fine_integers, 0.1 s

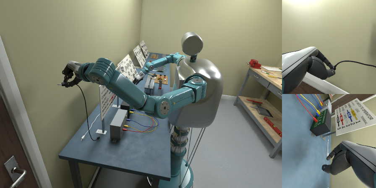R 452 -343 132, 40 -17 -90, 52 85 7, 10, tips 16 29 124, 15 65 125, 6 43 74. L 633 482 492, 65 -4 -76, -60 58 -55, 1, tips 14 -34 124, 16 -55 126, 6 -45 65. Base. Camera 287 1014 770, 7 -88 -48, -99 -12 8
45212,-34294,13239,7462,25907,-715,1020,1552,2880,12426,1506,6466,12525,612,4333,7414,63312,48159,49215,-11196,22227,-4713,131,1450,-3371,12410,1623,-5524,12567,645,-4479,6459,0,0,0

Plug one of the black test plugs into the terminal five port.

45212,-34298,13235,7462,25908,-716,1027,1594,2862,12426,1490,6435,12521,571,4355,7379,60678,47564,49928,-10299,22756,-4753,0,1564,-4026,12225,1721,-4886,12363,644,-4478,6420,-16,26,2
